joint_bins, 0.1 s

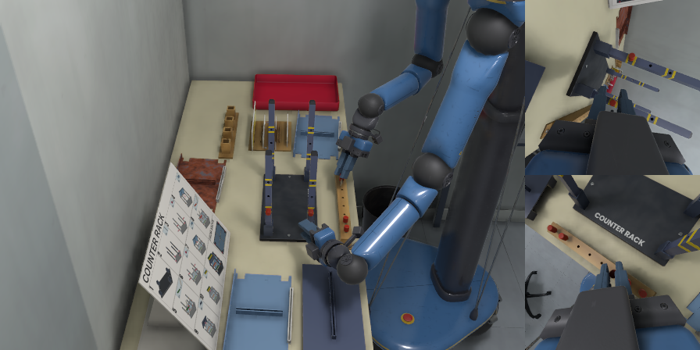R joints -42 -19 114 -1 -63 7, 343 18 95, 40 35 -85, 59 -81 -5, 13. L joints 37 15 53 72 -99 -17, 493 263 107, 36 -90 -24, 20 -17 96, 24. Torso joints 745. Base. Camera 717 1419 1246, -7 -77 -63, -100 10 0

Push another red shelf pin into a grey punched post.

142 124 128 147 137 116 1 128 131 129 119 133 121 65 128 128 128 128
